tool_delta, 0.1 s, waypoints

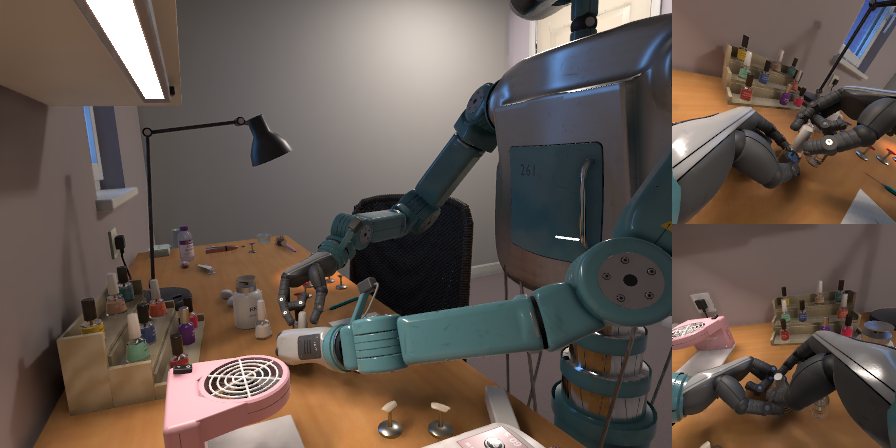R -74 274 663, 3 67 -74, -100 -1 -4, 13, tips 16 27 125, 15 67 125, 7 43 73. L -76 320 655, -8 47 88, 100 -1 9, 11, tips 14 -28 124, 18 -64 125, 7 -45 63. Camera 339, -1 17 99, 100 5 0

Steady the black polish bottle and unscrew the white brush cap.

R498502499490500509499t500500500i500500500m499500501 L498500500501500500489t502465484i504532484m500500500
